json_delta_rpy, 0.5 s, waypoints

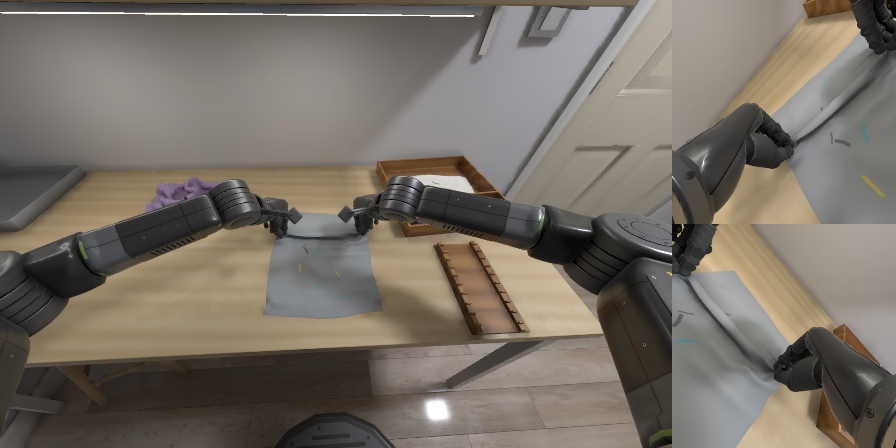R 599 -102 25, 4 0 -100, 96 27 4, 0, tips 15 38 125, 22 50 125, 3 48 126, -13 47 122, -28 49 109. L 597 114 25, 4 0 -100, -97 25 -4, 0, tips 15 -38 125, 21 -47 124, 4 -49 126, -12 -47 122, -28 -49 109. Base. Head -3 36. Camera 170 -5 495, 69 -4 -72, -5 -100 1

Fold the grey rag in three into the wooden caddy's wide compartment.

{"right": {"position": {"x": -5.7, "y": -0.6, "z": 37.2}, "rotation": {"roll": -0.2, "pitch": -3.4, "yaw": -0.1}, "thumb": {"thumb_x": 0.7, "thumb_y": 13.8, "thumb_z": -4.5}, "index": {"index_x": -1.2, "index_y": -6.8, "index_z": -2.4}, "middle": {"middle_x": 1.2, "middle_y": -3.5, "middle_z": -1.5}, "ring": {"ring_x": 0.0, "ring_y": -0.1, "ring_z": 0.0}, "little": {"little_x": -0.2, "little_y": 0.1, "little_z": -0.1}}, "left": {"position": {"x": -5.1, "y": -0.6, "z": 36.0}, "rotation": {"roll": 0.3, "pitch": -3.5, "yaw": -0.1}, "thumb": {"thumb_x": 1.2, "thumb_y": -11.5, "thumb_z": -3.1}, "index": {"index_x": -0.8, "index_y": 5.6, "index_z": -1.8}, "middle": {"middle_x": 0.4, "middle_y": 4.2, "middle_z": -2.0}, "ring": {"ring_x": 0.0, "ring_y": 0.1, "ring_z": 0.0}, "little": {"little_x": 0.2, "little_y": -0.8, "little_z": 0.0}}, "head": {"pan": 0.0, "tilt": 0.1}}
